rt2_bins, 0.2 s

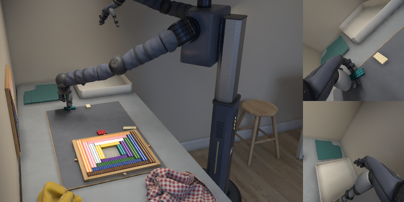R 622 5 430, 0 0 -100, 100 0 0, 96, tips 15 -12 123, 21 106 124, 4 106 125, -13 107 122, -28 104 102. L 670 346 26, 0 0 -100, -65 76 0, 28, tips 15 -25 124, 23 -68 126, 7 -68 126, -10 -40 66, -21 -39 59. Base. Camera -516 1609 804, 43 -81 -40, -88 -47 1

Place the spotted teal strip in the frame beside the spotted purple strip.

0 128 128 128 128 128 128 0 128 128 128 128 128 128 128 128 128 128 128 128 128 128 128 128 128 126 128 128 128 182 128 128 128 128 128 128 128 128 128 128 128 128 128 128 128 128 128 128
